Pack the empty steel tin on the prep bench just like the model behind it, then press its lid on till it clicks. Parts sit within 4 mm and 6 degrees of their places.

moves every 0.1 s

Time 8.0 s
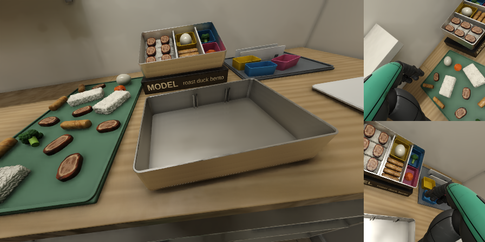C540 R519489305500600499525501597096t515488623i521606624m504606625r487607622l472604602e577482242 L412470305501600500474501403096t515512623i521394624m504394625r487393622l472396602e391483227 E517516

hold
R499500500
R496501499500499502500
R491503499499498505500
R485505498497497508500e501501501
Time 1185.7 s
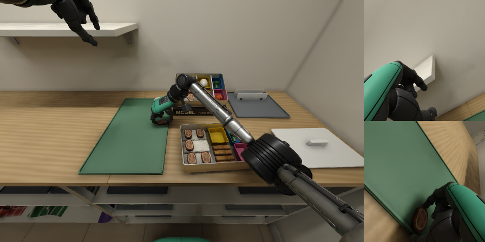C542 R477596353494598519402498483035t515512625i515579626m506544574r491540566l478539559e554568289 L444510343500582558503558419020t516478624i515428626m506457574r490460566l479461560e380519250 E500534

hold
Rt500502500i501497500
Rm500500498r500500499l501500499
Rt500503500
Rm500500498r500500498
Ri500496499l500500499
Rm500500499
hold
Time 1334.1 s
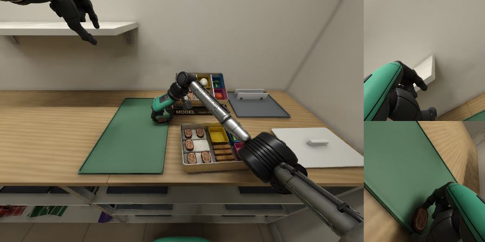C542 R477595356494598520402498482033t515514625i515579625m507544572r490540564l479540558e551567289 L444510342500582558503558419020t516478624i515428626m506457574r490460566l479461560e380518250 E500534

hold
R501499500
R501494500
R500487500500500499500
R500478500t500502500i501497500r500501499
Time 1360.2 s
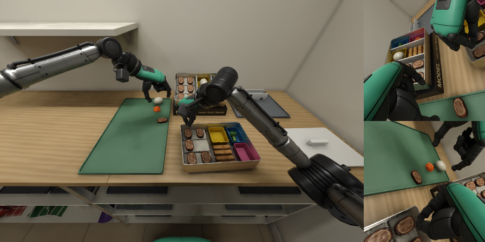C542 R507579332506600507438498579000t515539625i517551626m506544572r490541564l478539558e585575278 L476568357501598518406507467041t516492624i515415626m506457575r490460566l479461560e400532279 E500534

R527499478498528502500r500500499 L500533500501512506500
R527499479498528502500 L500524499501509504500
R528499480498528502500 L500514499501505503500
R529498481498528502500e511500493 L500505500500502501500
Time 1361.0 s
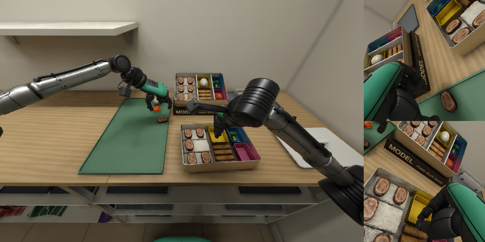C542 R532577317500600502512498599000t515539625i517551626m506544572r490541563l478539557e599573271 L476579358497598519402501481041t516492624i515415626m506457575r490460566l479461560e402536281 E500534

R548480503499514501500e543456484
R554474510499506500500e549446474
R556471516e545449467
R555470519e533462467
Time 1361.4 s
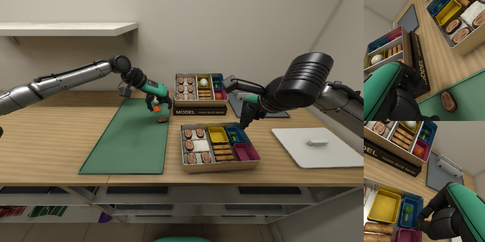C542 R552568321500600501525499597000t515539625i517551626m506544572r490541563l478539557e617553261 L476579358497598519402501481041t516492624i515415626m506457575r490460566l479461560e402536281 E500534

R553470520500500501500
R552470520
R547473518
R541478515
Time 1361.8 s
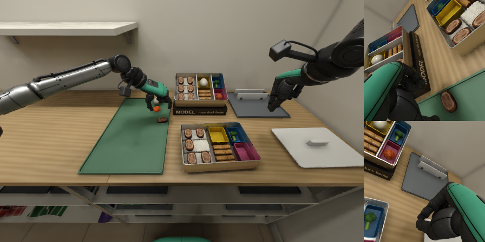C542 R573556329499600501525500597000t515539625i517551626m506544572r490541563l478539557e624545251 L476579358497598519402501481041t516492624i515415626m506457575r490460566l479461560e402536281 E500534

R531484512
R523487509
R513493505
hold
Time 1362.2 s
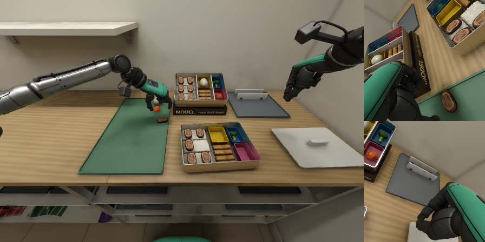C542 R584550333499600501524500597000t515539625i517551626m506544572r490541563l478539557e624543250 L476579357497598519402501481041t516492624i515415626m506457575r490460566l479461560e402536281 E500534

hold
hold
hold
L502507499500500499500
R500499500 L503514499
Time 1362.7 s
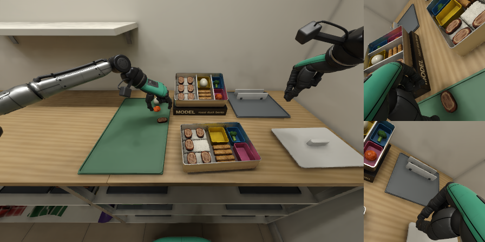C542 R584550333499600501525499597000t515539625i517551626m506544572r490541563l478539557e625543250 L476580357498598519402502481041t516492624i515415626m506457575r490460566l479461560e402537281 E500534

L502521499500499499500
L501523499e499506499
L500525500
L499524500
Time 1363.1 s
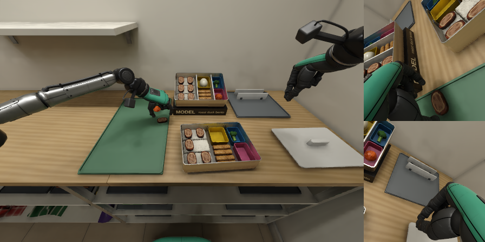C542 R584550333499600501525499597000t515539625i517551626m506544572r490541563l478539557e625543250 L477589357498598519402502480041t516492624i515415626m506457575r490460566l479461560e402540281 E500534

L499520500
L500513500
hold
hold
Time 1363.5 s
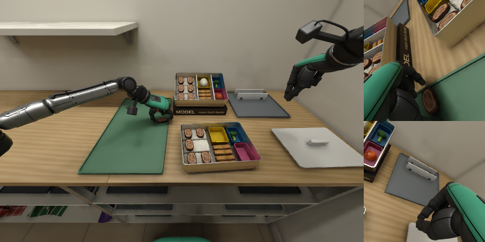C542 R584550333499600501525499597000t515539625i517551626m506544572r490541563l478539557e624543250 L477595357498598519402502479041t515492624i515415626m506457575r490460566l479461560e402542281 E500534

hold
L500501500
Lt500496501i500501500
Lt500494500i500503499
hold
R500500500 Lt500496500i499505500
Lt500495500i499505500
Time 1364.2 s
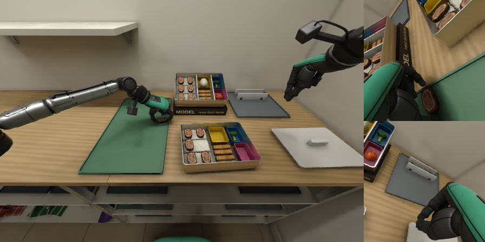C542 R584550333499600501525499597000t515539625i517551626m506544572r490541563l478539557e625543250 L477595357498598519402502479038t515490624i515418625m506457575r490460566l479461560e402542281 E500534

Li500505500
Li500505500
Li501500500
Lt501495500i500499500
hold
Lt501495500
Lt501495500
hold
Lt501495500
hold
Lt501497500i500502500m500500499r500500499l500500499
Lm500500498r500500498
Ll500500498
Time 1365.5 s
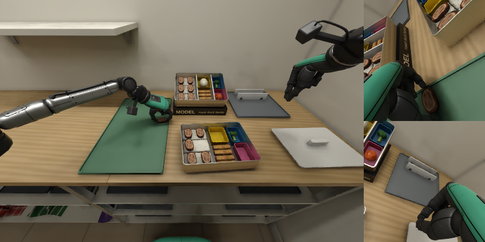C542 R584550333499600501525499597000t515539625i517551626m506544572r490541563l478539557e625543250 L477595357498598519402502479034t514488624i515422625m506457573r490460565l478461559e402542281 E500534

Li500502500m500500498r500499498
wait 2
L500495500
L500488500
L500478500t500497500i500502500
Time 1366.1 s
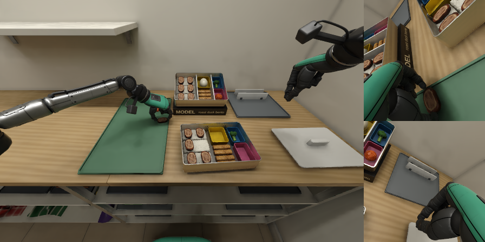C542 R584550333499600501525499597000t515539625i517551626m506544572r490541563l478539557e625543250 L477593357498598519402502480031t515486624i515424625m506457572r490459564l478461558e402542281 E500534

L500473500500500501500
L500476500t500497500i500503500m500500503r500501502l500500502
L500487500t500495500i500504500e501491501
Li500504500
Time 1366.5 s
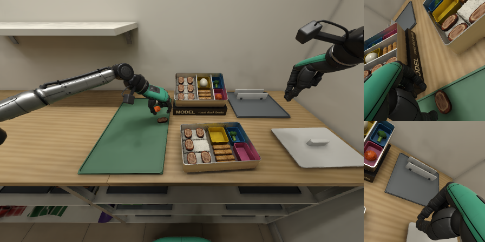C542 R584550333499600501525499597000t515539625i517551626m506544572r490541563l478539557e624543250 L477584357497598519402501480026t515483624i515426625m506457574r491460565l478461559e402538281 E500534

Lt500495500i500505500
Lt500496500i500504500
L500499500t500496500i500504500
Lt500496500i500505500
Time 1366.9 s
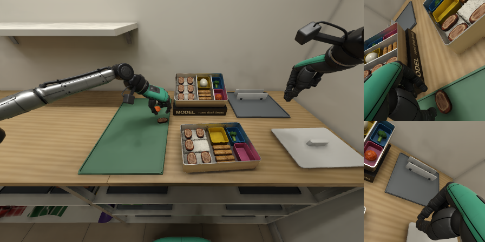C542 R584551333499600501525499597000t515539625i517551626m506544572r490541563l478539557e625543250 L477585357497598519402501480018t515477624i515431625m506457574r491460566l478461560e402538281 E500534

Lt500495500
Lt500495500i500505500
Lt500495500i500505500
L500498500t500495500i500505500
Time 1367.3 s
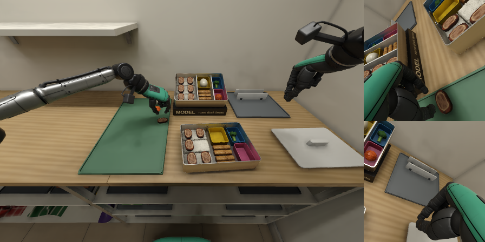C542 R584551333499600501525499597000t515539625i517551626m506544572r490541563l478539557e625543250 L477584358497598519402501480010t515472625i515436625m506457574r491460566l478461560e402538281 E500534

L500494500t499495500i500505500
L500490500t500495500i501505500
L500487499t500495500i501505500
L499488499t500506500i499492500
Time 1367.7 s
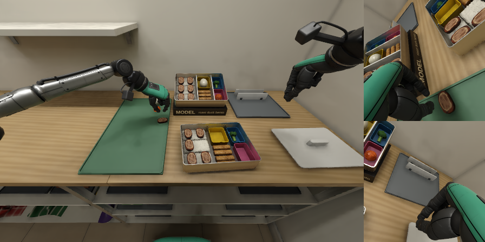C542 R584551333499600501525499597000t515539625i517551626m506544572r490541563l478539557e625543250 L477581357497598519402501480001t515466625i516442626m506457575r491460566l478461560e402537281 E500534

L498493499t500513500i499485500
L498498499t500518500i499480500
Lt500519500i500481500
Lt500515500i500486500
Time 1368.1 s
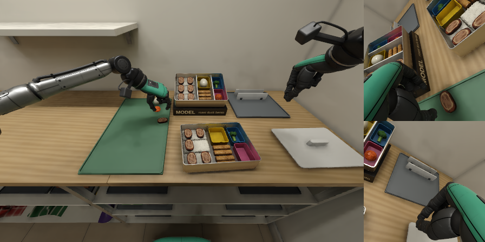C542 R584551333499600501525499597000t515539625i517551626m506544572r490541563l478539557e625543250 L476579357497598519402501480028t515483625i515423626m506457575r491460566l478461560e402536281 E500534

hold
hold
hold
hold
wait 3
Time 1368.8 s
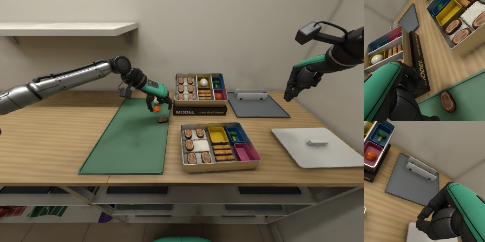C542 R584551333499600501525499597000t515539625i517551626m506544572r490541563l478539557e625543250 L476579357497598519402501480041t515492625i515415626m506457575r491460566l478461560e402536281 E500534

L500506499
L500513498500499499500
L500520498
L500523499
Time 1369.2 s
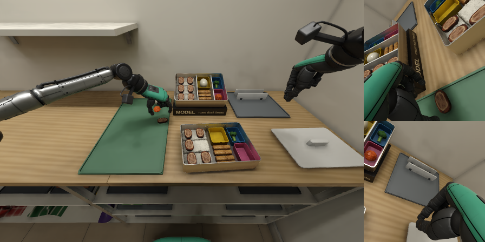C542 R584551333499600501525499597000t515539625i517551626m506544572r490541563l478539557e625543250 L476585357498598519402502479041t515492625i515415626m506457575r491460566l478461560e401538280 E500534

L500525500
L500524500e501507500
L500519500e500505499
L500513500e500503500
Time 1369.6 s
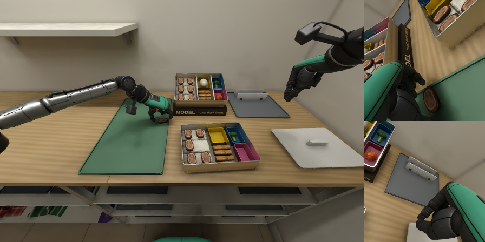C542 R584551333499600501525499597000t515539625i517551626m506544572r490541563l478539557e625543250 L476594357498598519402502479041t515492625i515415626m506457575r491460566l478461560e401542280 E500534

L500507499
hold
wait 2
Lt501496500i500503500
Lt501495500
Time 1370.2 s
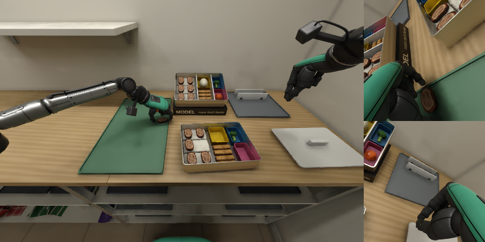C542 R584550333499600501525499597000t515539625i517551626m506544572r490541563l478539557e625543250 L476595357497598519402502479040t514492625i515416626m506457575r491460566l478461560e402542280 E500534

Li500504500
Li500504500
Li500504500
Li500499500
Lt501496500
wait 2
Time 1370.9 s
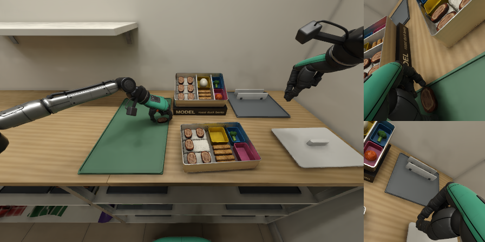C542 R584550333499600501525499597000t515539625i517551626m506544572r490541563l478539557e625543250 L476595357498598519402502479037t515489625i515418626m506457575r491460566l478461560e402542280 E500534

Ri500498499 Lt501496500
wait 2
Rt500503499i500501500
Rt500503499m500500501r500500501l501500501 Lt501496500
Lt501500500
Rm500500502r500500502 Lt501498500i500502500m500500499l501500499
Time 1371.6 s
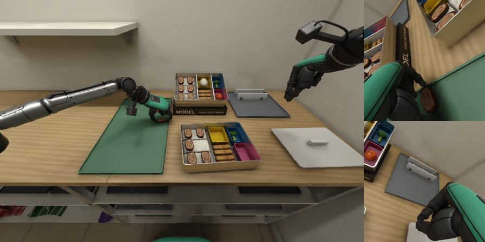C542 R584550333499600501525499597000t515538625i517549625m506544573r490541565l479539558e625543250 L476595357497598519402502479036t515489625i515418626m506457574r491460566l479461559e401541280 E500534

Rm500500501l500500501 Lm500500498r499499499
Lm500500497r499499498l501500498
hold
Lr500500499
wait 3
L500495500
Rt500503499 L500488500
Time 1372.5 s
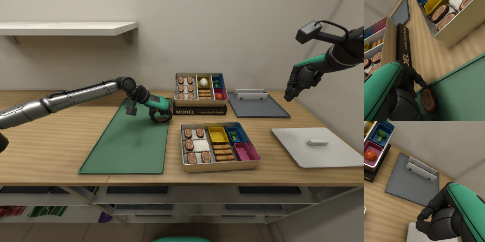C542 R584550333499600501525499597000t515538625i517549625m506544573r490541566l479539559e625543250 L476594357498598519402502479034t515487625i515419626m506457572r490460564l479461558e401541280 E500534

L500478501t500498500i500502500
L500472500500500501500t500498500
L500475500t500496500i500504500m500500503r500500502l500500502
Lt500496500i500505500
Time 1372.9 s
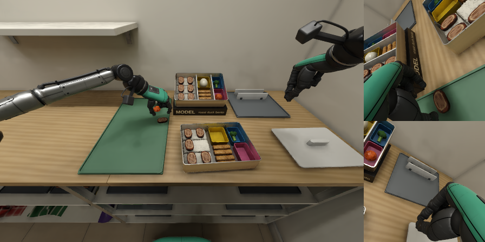C542 R584550333499600501525499597000t515538625i517549625m506544573r490541566l479539559e624543250 L476584357497598519402501479030t515484625i515422626m506457573r490460565l479461559e401538281 E500534

Rr500500499 Lt500496500i500506500r500500502
Lt500496500i500506500
L500499500t500496500i500506500
Lt499496500i499506500
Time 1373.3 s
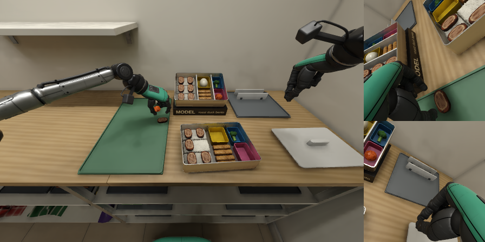C542 R584550333499600501525499597000t515538625i517549625m506544573r490541565l479539559e625543250 L476584357497598519402501479022t516480625i516429626m506457574r490460566l479461560e401538280 E500534

Lt499496500i499507500
Lt500495500i500507500
Lt500495500i501507500
L500499500t500495500i501507500
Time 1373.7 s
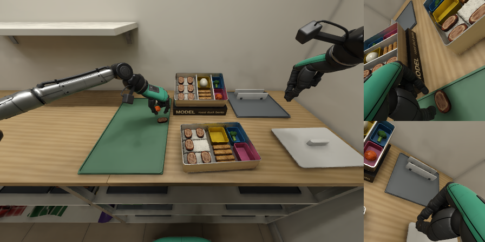C542 R584550333499600501525499597000t515538625i517549625m506544573r490541565l479539559e625543250 L476584357497598519402501479012t515475625i516437626m506457574r490460566l479461560e401538281 E500534

L500495500t500495500i501507500
L500491500t500494500i501507500
Ri500502500 L500487499t500494500i501507500
L500488500t500501500i499492499
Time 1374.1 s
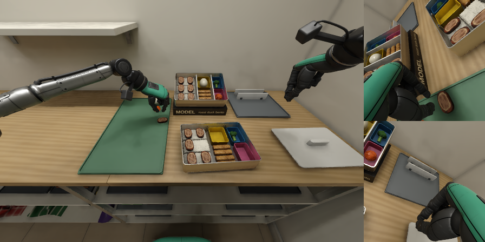C542 R584550333499600501525499597000t515538625i517549625m506544573r490541565l479539559e625543250 L476580357497598519402501479002t515468625i517445626m506457575r490460566l479461560e401537281 E500534

L499492501t500508500i498484499
Lt500515500i499479499
Lt500517500i499480500
Lt500516500i500484500
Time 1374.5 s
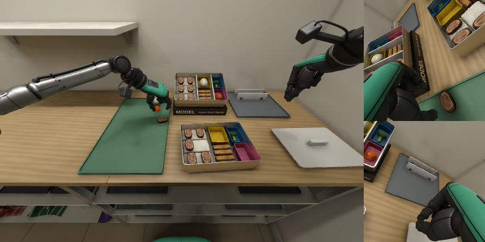C542 R584550333499600501525499597000t515538625i517549625m506544573r490541565l479539559e625543250 L476579357497598519402501479030t515484625i515422626m506457575r490460566l479461560e402536281 E500534

hold
hold
hold
hold
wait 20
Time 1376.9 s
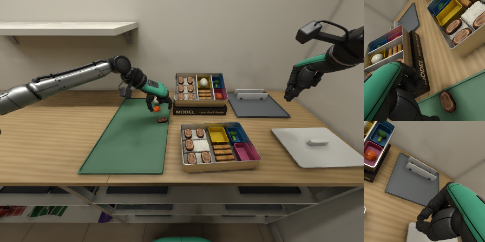C542 R584550333499600501525499597000t515538625i517549625m506544573r490541565l479539559e625543250 L476579357497598519402501479041t515492625i515415626m506457575r490460566l479461560e402536281 E500534

L500506499500500499500
L500514499
L500520499500500499500
L500523499
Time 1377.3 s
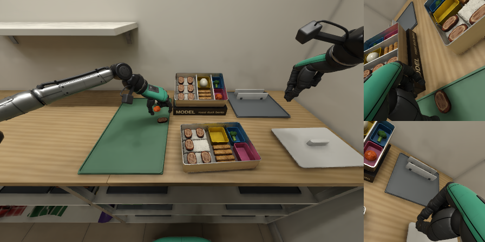C542 R584550333499600501525499597000t515538625i517549625m506544573r490541565l479539559e625543250 L476585357498598519402502479041t515492625i515415626m506457575r490460566l479461560e401539280 E500534

L500524499
L500524499
L500519500e500505499
L500513500e500502500
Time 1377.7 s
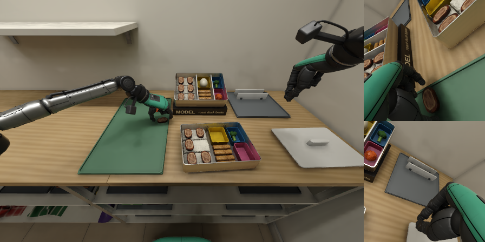C542 R584550333499600501525499597000t515538625i517549625m506544573r490541565l479539559e625543250 L476594357498598519402502479041t515492625i515415626m506457575r490460566l479461560e401542280 E500534

L500506500
hold
Rt500502499
Ri500502500
Rt500503499
Rm500500499l500500499 Lt501500499
hold
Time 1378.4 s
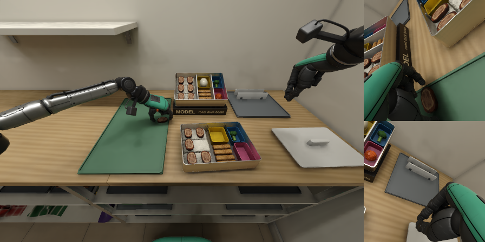C542 R584550333499600501525499597000t515538624i517549625m506544573r490541565l479539559e624543250 L476595357498598519402502479041t515492624i515415626m506457575r490460566l479461560e401542280 E500534

hold
Rr500500499 L500500500
Lt500494501i500505500
hold
hold
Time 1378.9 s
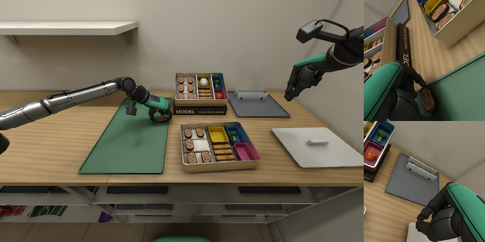C542 R584550333499600501525499597000t515538624i517549625m506544572r490541564l479539558e625543250 L476595357498598519402502479037t515490625i515419626m506457575r490460566l479461560e401542280 E500534

Li500505500
hold
Li499500500
Lt501499500i500502500m500500499r500500499
Li500503500m500500498l500500499
Lm500500497r500500498l500500498
Lt500498500
Li500503500
Lr500500499
Lt501498500
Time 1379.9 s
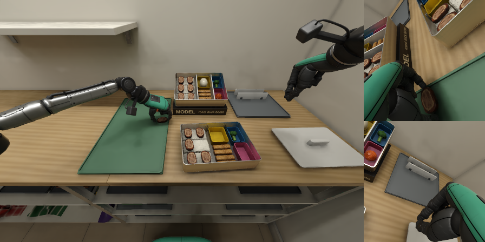C542 R584550333499600501525499597000t515538624i517549625m506544572r490541564l479539558e624543250 L476595357498598519402502479034t514489625i515423626m506457572r490460563l478461558e401542280 E500534

hold
Rt500504499 L499498500
L500492500
L500484501t500497499i500504499
Rt500503499 L500475500501500501500
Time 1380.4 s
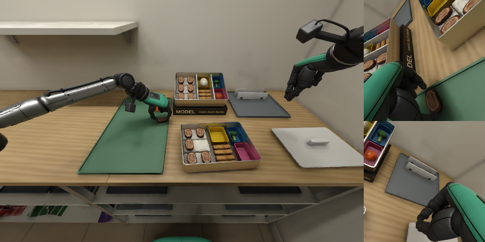C542 R584550333499600501525499597000t515538624i517549625m506544572r490541564l479539558e625543250 L476590357498598519402502479030t515486624i515426625m506457572r490460563l478461558e401541280 E500534

L500476500t500498500i500503500
L500485500500500501500t500496500i500504500m500500503r500500503l500500502
Lt500495500
Lt500495500i500505500r500500502
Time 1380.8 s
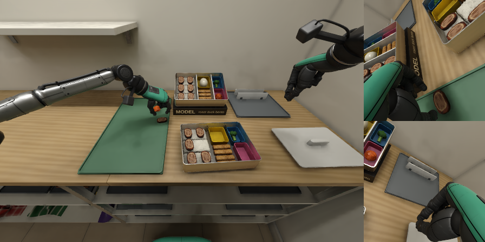C542 R584550333499600501525499597000t515538624i517549625m506544572r490541564l479539558e624543250 L476585357497598519402501479024t515482624i515429625m506457574r490460566l478461559e401539280 E500534

Lt500496500i500504500
Lt500496500i500504500
Lt500496500i500505500
Lt500496500
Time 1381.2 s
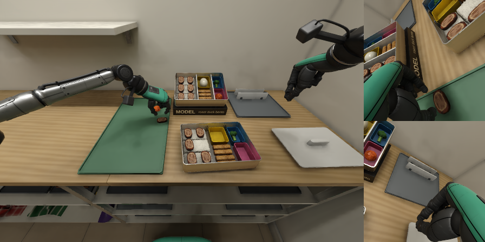C542 R584550333499600501525499597000t515538624i517549625m506544572r490541564l479539558e625543250 L476585357497598519402501479017t515477624i515434625m506457574r490460566l478461560e401539280 E500534

Lt500496500i500505500
Lt500496500i500505500
L500496500t500496500i501505500
L500491500t500496500i501505500
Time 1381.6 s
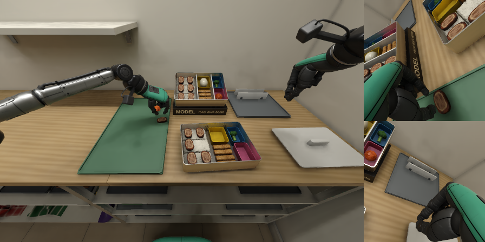C542 R584550333499600501525499597000t515538624i517549625m506544572r490541564l479539558e625543250 L476584357497598519402501479009t515473624i516440625m506457574r490460566l478461560e401539280 E500534

L500485500t500496500i501505500
L500483500t499499500i499499500
L499487500500499500500t500506500i499488500
L498494500t500512500i499481500
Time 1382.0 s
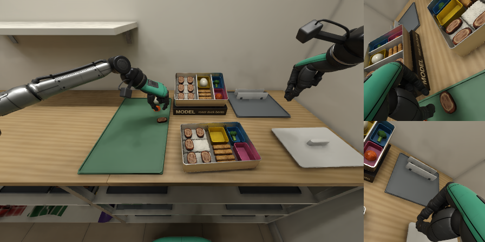C542 R584550333499600501525499597000t515538624i517549625m506544572r490541564l479539558e624543250 L476579357497598519402501478012t515473624i516436626m506456575r490460566l478461560e401537281 E500534

Lt500517500i499479500
L499500500500499500500t500516500i500482500
hold
Li500495500
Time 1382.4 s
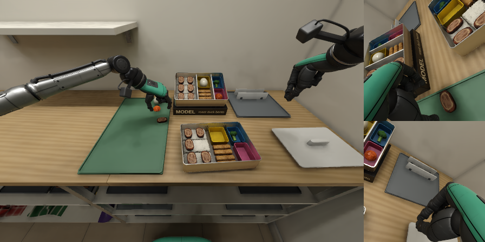C542 R584550333499600501525499597000t515538624i517549625m506544572r490541564l479539558e625543250 L476579357497598519403501477040t515490624i515415626m506457575r490460566l478461560e401537280 E500534

hold
hold
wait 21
L502506500
L503513501500500499500
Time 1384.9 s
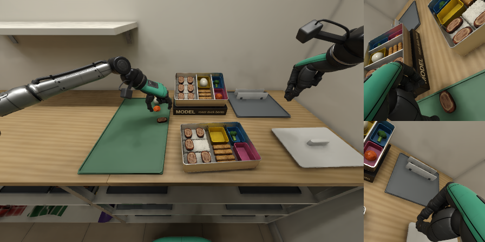C542 R584550333499600501525499597000t515538624i517549625m506544572r490541564l479539558e625543250 L476580357497598519403501477041t515492624i515415626m506457575r490460566l478461560e401537280 E500534

L502520500
L501523500
L500524499
L500524499e500508499
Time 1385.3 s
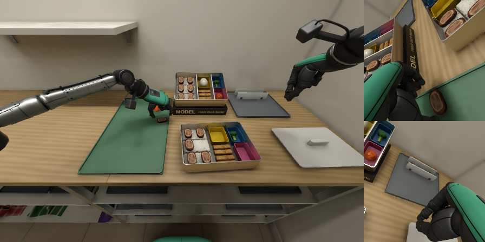C542 R584550333499600501525499597000t515538624i517549625m506544572r490541564l479539558e625543250 L476590357497598519403502477041t515492624i515415626m506457575r490460566l478461560e402541280 E500534

L500519500e500506499
L500513500e501502501
Le500501500
L500501500
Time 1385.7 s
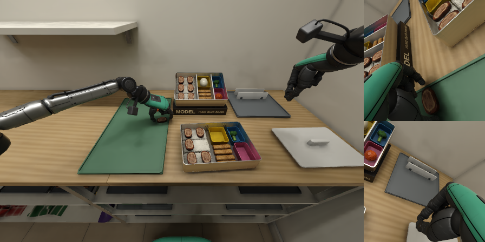C542 R584550333499600501525499597000t515538624i517549625m506544572r490541564l479539558e624543250 L476595357497598519403502477041t515492624i515415626m506457575r490460566l478461560e402542280 E500534

hold
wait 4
Lt500494500i500504500
hold
Li500504500
